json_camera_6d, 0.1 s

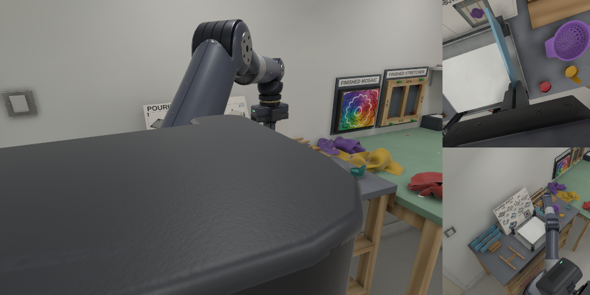R 157 -21 871, 4 94 34, 94 -15 31, 4. Base. Camera 443, -4 -94 -34
{"arm": {"position": [0.157, -0.021, 0.871], "rotation": [-0.341, -0.306, 0.889, 0.939, -0.153, 0.308], "gripper": 0.004}, "base": [0.000, 0.000, 0.000]}

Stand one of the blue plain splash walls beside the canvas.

{"arm": {"position": [0.158, -0.008, 0.876], "rotation": [-0.341, -0.306, 0.889, 0.939, -0.152, 0.308], "gripper": 0.000}, "base": [0.000, 0.000, 0.000]}
